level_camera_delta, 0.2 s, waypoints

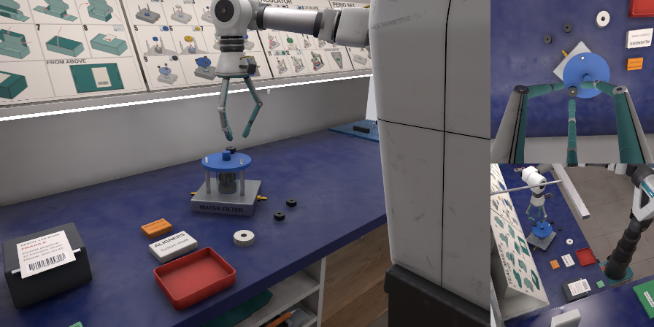R -31 225 838, 0 100 -1, -100 0 -7, 38, tips 0 -25 199, 22 13 200, -23 12 200. Base. Camera 408, -1 35 94, 100 2 0

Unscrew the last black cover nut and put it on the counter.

R487505515501519500501t500500500i499499500m500500500 B500500500
